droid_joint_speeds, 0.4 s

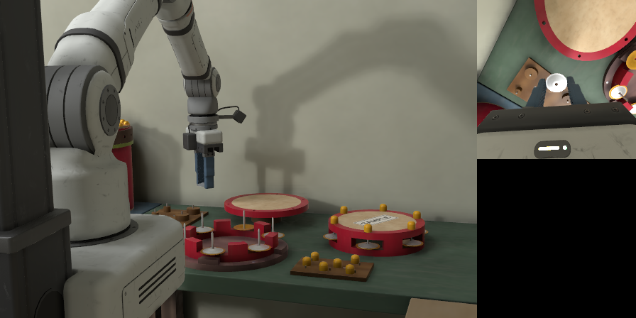R joints -2 54 75 0 50 52, 719 27 97, 2 0 -100, -77 -64 -1, 37. Torso joints 511. Base. Camera -736 -436 397, 95 25 -16, 25 -97 -2

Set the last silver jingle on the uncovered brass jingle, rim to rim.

[0.24, -0.32, 0.68, 0.01, -0.37, 0.30, 0.71, 0.000, 0.000, 0.000, 0.000]
